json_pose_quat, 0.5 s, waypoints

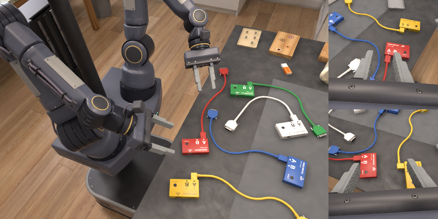R 331 -141 159, 74 29 -60, 38 -92 2, 81. L 376 72 173, 41 -72 -55, -88 -48 -3, 34. Camera 504 -470 767, -29 54 -79, 92 39 -8
{"right": {"position": [0.331, -0.141, 0.159], "rotation": [0.077, -0.876, -0.180, -0.441], "gripper": 0.081}, "left": {"position": [0.376, 0.072, 0.173], "rotation": [0.230, 0.755, -0.455, 0.412], "gripper": 0.034}}

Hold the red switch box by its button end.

{"right": {"position": [0.351, -0.076, 0.066], "rotation": [0.049, -0.948, -0.184, -0.253]}, "left": {"position": [0.394, 0.006, 0.064], "rotation": [0.215, 0.767, -0.513, 0.319]}}
